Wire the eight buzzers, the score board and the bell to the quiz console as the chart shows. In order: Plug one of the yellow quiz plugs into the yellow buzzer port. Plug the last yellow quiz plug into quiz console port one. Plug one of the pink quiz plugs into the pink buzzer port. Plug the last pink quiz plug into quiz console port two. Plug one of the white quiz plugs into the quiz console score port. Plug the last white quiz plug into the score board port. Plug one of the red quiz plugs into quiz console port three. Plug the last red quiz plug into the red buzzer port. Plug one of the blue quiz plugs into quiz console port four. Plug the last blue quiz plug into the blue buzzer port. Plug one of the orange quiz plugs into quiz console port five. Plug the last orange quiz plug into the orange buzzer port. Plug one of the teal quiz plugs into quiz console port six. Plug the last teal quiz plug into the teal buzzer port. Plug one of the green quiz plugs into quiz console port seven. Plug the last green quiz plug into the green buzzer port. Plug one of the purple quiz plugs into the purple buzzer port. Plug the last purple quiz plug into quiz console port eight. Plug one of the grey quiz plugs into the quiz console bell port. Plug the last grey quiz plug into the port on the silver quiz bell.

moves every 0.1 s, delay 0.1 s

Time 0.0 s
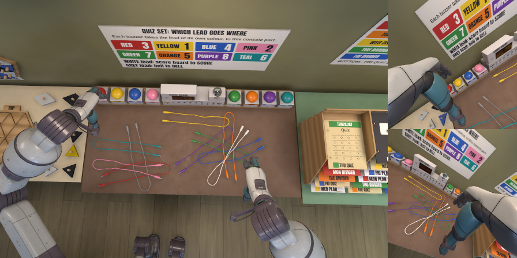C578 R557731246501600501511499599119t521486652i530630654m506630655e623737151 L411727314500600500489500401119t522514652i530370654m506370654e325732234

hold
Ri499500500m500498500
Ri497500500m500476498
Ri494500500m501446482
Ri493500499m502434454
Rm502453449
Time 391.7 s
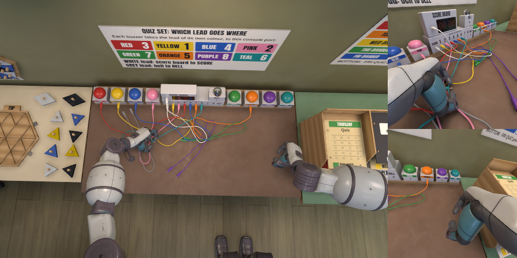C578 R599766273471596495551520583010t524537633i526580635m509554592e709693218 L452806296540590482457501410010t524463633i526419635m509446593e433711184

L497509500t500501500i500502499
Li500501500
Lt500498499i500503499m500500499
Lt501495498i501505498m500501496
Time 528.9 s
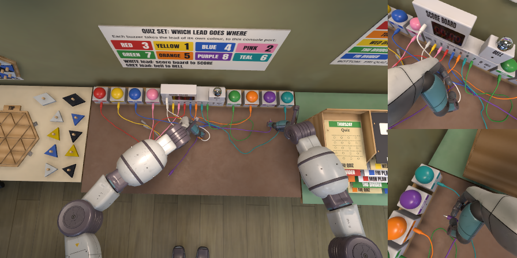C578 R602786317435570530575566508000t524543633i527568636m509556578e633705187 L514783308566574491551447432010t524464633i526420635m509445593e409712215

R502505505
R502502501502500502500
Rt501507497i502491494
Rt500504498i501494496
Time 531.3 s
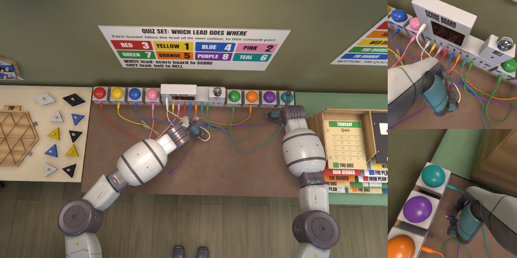C578 R602795331445580523581558490000t524543633i527568636m509555579e599709209 L514783308566574491551446433010t524464633i526420635m509445593e409712215

R501499508t501508497i502491495
R501500506t500505498i501494496m500500499
R500501505t500503499i501495497
R499500504
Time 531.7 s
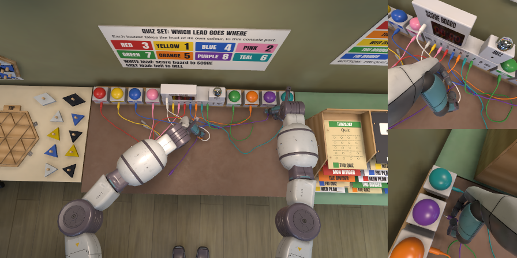C578 R603795334446580524581558490000t524543633i527568636m509555578e588710213 L515783308566574491551447432010t524464633i526420635m509445593e409712215

R499499503e480499506
R500499502e482499505
Re488500503
hold
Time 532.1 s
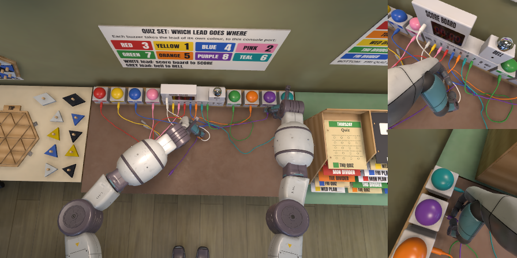C578 R602795335446581524581557490000t524543633i528568636m509555578e582709215 L514783308566574491551446433010t524464633i526420635m509445593e409712215

hold
hold
hold
R501499498
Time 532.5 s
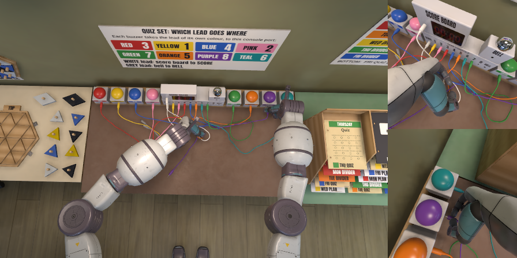C578 R603795335446581524581557490000t524542633i528568636m509555578e582709215 L514783308566574491551447432010t524464633i526420635m509445593e409712215

R500500492
R501501487t500505498m500500501
R501501486t501506497i501494496
R500500492t501507497i501493496
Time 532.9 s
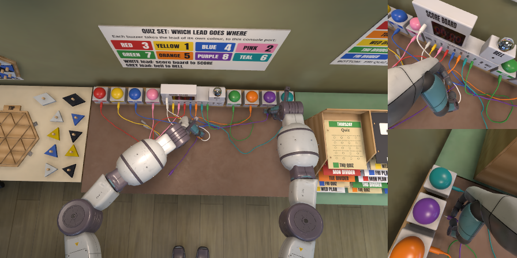C578 R603795331446581524582557490000t524542633i528568636m509555579e600707209 L515783308566574491551447432010t524464633i526420635m509445593e409712215

Rt501506497i501494496
Rt500504498i500495497m500500499
R499501500500500501500
R501500499
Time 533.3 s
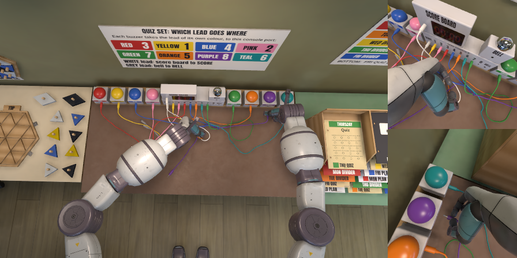C578 R602795331446581524581557490000t524542633i527568636m509555579e602707208 L514783308567574491551446433010t524464633i526420635m509445593e408712215

Rt501505498
hold
hold
hold
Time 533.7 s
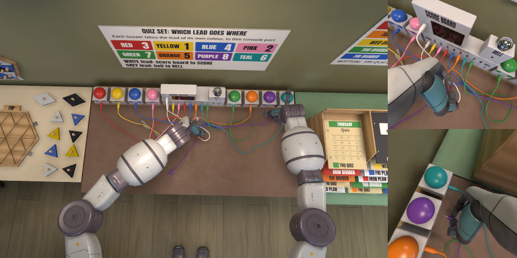C578 R602795330445580524581558490000t524542633i527568636m509555578e603707208 L514783308566574491551447432010t524464633i526420635m509445593e409712215

hold
hold
hold
R500496491
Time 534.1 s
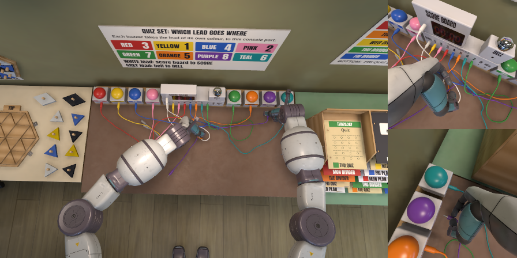C578 R602795330445580524581558490000t524542633i527568636m509555578e603707208 L514783308566574491551447432010t524464633i526420635m509445593e409712215

R500491481
R501486471m500500501
R501484467501499501500t501506498i501494497e549482471
R501483471504497503500t501507497i501493496
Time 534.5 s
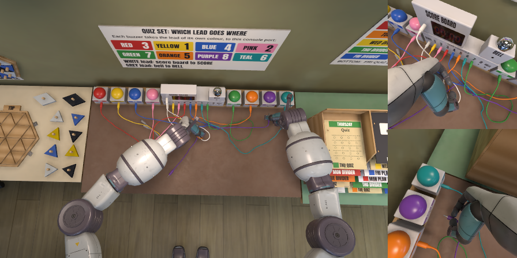C578 R603789319446580526581558491000t524542634i527568636m509555579e620702198 L515783308566574491551447432010t524464633i526420635m509445593e409712215

R501483480508494505500t501508497
R501493492510492508500t501509496i502492495
R503502503512492510500t501510496i502491495
R503509507510494509500
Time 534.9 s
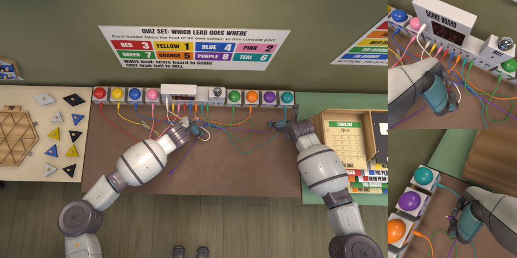C578 R603787317435570531575566508000t524542634i528568636m509555579e633701188 L514783308566574491551447432010t524464633i526420635m509445593e409712215

R502509507507496507500
R501504504504498504500t501510495
hold
Rt501508496i501492495m500500499
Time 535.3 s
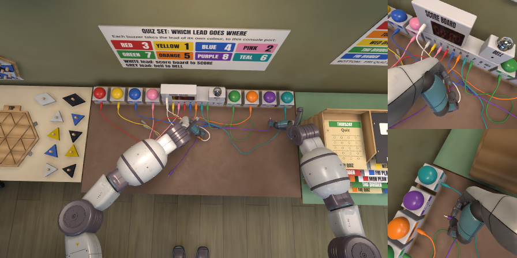C578 R603788319432566532572569513000t524543634i528568636m509555579e634705187 L514783308566574491551447432010t524464633i526420635m509445593e409712215

R500500500t501506497i501495497
Rt501505498
hold
R500500500
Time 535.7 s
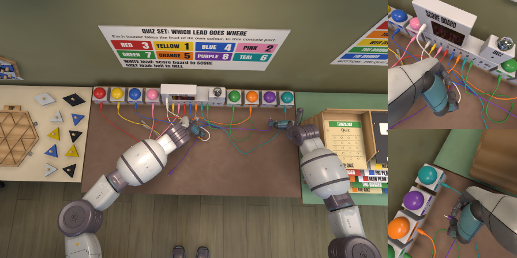C578 R603788319432566532572569513000t524542634i528568636m509555578e634705186 L514783308566574491551446432010t524464633i526420635m509445593e409712215

Rm500500501
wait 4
R500499500498501498500
R499498501495502496500
R498497502491504493500
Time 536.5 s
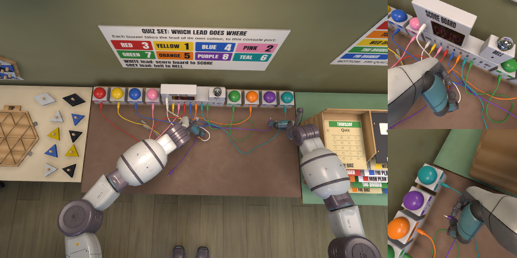C578 R603788319434568531573567510000t524542634i528568636m509555579e632704188 L515783308566574491551447432010t524464633i526420635m509445593e409712215

R498500502489505492500t501505497
R497504502488505492500
R498510503489505493500t500506497
R498516502492503495500t501507497i501494497
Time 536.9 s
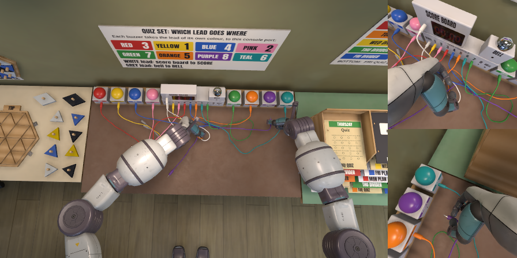C578 R603789319442577525579561497000t524542633i528568636m509555579e623702196 L514783308566574491551447432010t524464633i526420635m509445593e409712215

R499517502t501508496i501493496
R500512500t501507497i500494497m500500499
Rt501505498i500496498e498499503
R500500500500501500500
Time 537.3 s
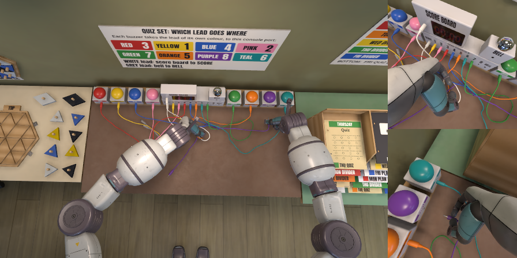C578 R602795319445580522581558492000t524542633i527568636m509555578e620704198 L514783308566574491551447432010t524464633i526420635m509445593e409712215

hold
hold
R500500500
hold
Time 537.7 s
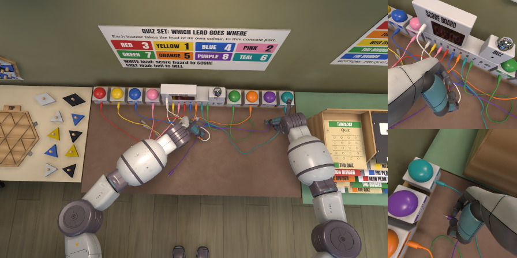C578 R602795319445580523581558491000t524542633i528568636m509555578e619704199 L514783308566574491551446432010t524464633i526420635m509445593e409712215

hold
hold
hold
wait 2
R500500507
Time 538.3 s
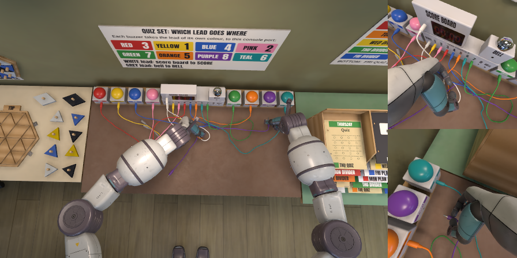C578 R602795319445580523581558491000t524542633i528568636m509555578e619704199 L514783308566574491551446432010t524464633i526420635m509445593e409712215

R500499515499501500500
R499499521
R499500523498501499500i501495497m500500501
R500500522t501506497
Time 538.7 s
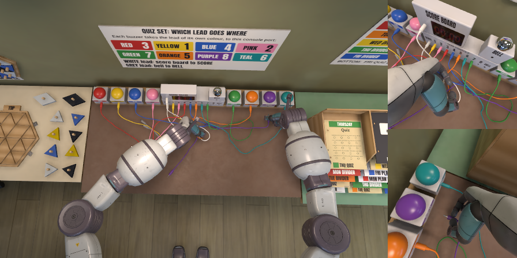C578 R602795328445581521581558489000t524542633i528568636m509555579e608706205 L514783308566574491551447433010t524464633i526420635m509445593e409712215

R500499519499501499500t501507497i501494496
R500499514t501508497i501493496
R499499510t501509496i501492495
R500499507t501508496i501493496m500500499
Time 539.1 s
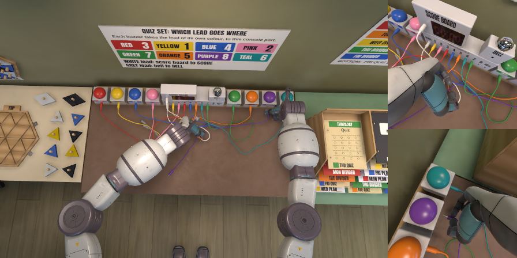C578 R602795333445581521581558488000t524542633i527568636m509555579e588708213 L514783308566574491551447432010t524464633i526420635m509445593e409712215

Rt501505497i501495497
Rt501506497e484502504
R501500501500501499500t501505498i501496498
hold
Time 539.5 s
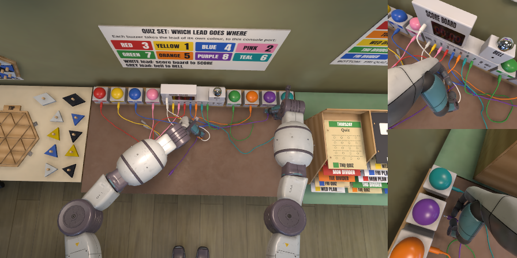C578 R603795333446581522581557488000t524542633i528568636m509555578e580709215 L514783308566574491551446433010t524464633i526420635m509445593e409712215

hold
Rm500500501
hold
hold
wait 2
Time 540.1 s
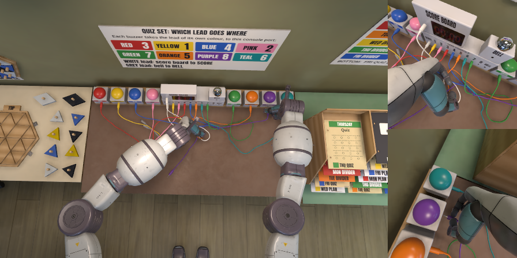C578 R602795333446581522581557488000t524543633i528568636m509555579e580709215 L514783308566574491551447432010t524464633i526420635m509445593e408712215

hold
R501500498e531496491
R500501492e559493482
R502501486i500495497e561492479
R501501486t501506497e543494483
